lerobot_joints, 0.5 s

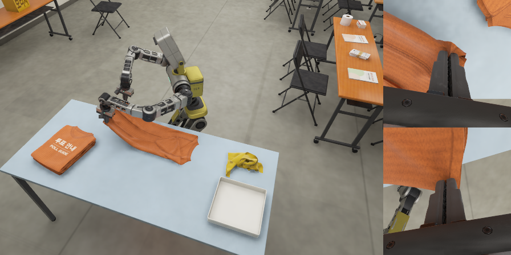R joints 112 9 -101 88 -78 87 21, 450 1 186, 16 -11 -98, 81 -55 20, 2. L joints 98 31 -86 66 92 -88 -89, 592 188 186, 17 -11 -98, 81 -55 20, 2. Torso joints 353. Base. Camera 370 1542 1430, -18 -67 -72, -97 26 1
{"right_j1.pos": 112.2, "right_j2.pos": 9.0, "right_j3.pos": -101.4, "right_j4.pos": 87.9, "right_j5.pos": -78.3, "right_j6.pos": 87.5, "right_j7.pos": 20.6, "right_grip.pos": 1, "left_j1.pos": 97.5, "left_j2.pos": 30.8, "left_j3.pos": -86.4, "left_j4.pos": 65.5, "left_j5.pos": 92.3, "left_j6.pos": -87.9, "left_j7.pos": -89.3, "left_grip.pos": 2, "t1.pos": 352.9, "forward.pos": 0.0, "left.pos": 0.0, "turn_left.pos": 0.0}

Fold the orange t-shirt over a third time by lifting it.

{"right_j1.pos": 117.5, "right_j2.pos": 7.9, "right_j3.pos": -98.5, "right_j4.pos": 81.0, "right_j5.pos": -76.0, "right_j6.pos": 94.0, "right_j7.pos": 14.8, "right_grip.pos": 0, "left_j1.pos": 102.8, "left_j2.pos": 26.1, "left_j3.pos": -83.4, "left_j4.pos": 56.2, "left_j5.pos": 93.2, "left_j6.pos": -92.7, "left_j7.pos": -93.1, "left_grip.pos": 0, "t1.pos": 352.7, "forward.pos": 0.0, "left.pos": 0.0, "turn_left.pos": 0.0}
